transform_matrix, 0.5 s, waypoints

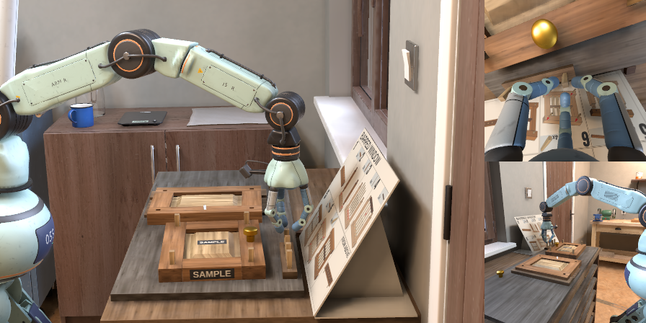R 624 -178 84, 0 0 -100, 72 70 0, 23, tips 0 -20 147, 17 10 146, -17 10 146. Base. Camera 532 -1832 672, 0 97 -26, 100 -1 -2
matrix: -0.699 0.716 0.002 0.624 0.716 0.699 0.002 -0.178 0.000 0.003 -1.000 0.084; gripper: 0.023; thumb: 0.000 -0.020 0.147; index: 0.017 0.010 0.146; middle: -0.017 0.010 0.146
base: 0.000 0.000 0.000

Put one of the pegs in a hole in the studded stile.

matrix: -0.696 0.718 0.005 0.624 0.718 0.696 0.002 -0.178 -0.002 0.004 -1.000 0.068; thumb: 0.000 -0.020 0.146; index: 0.018 0.010 0.146; middle: -0.018 0.010 0.146
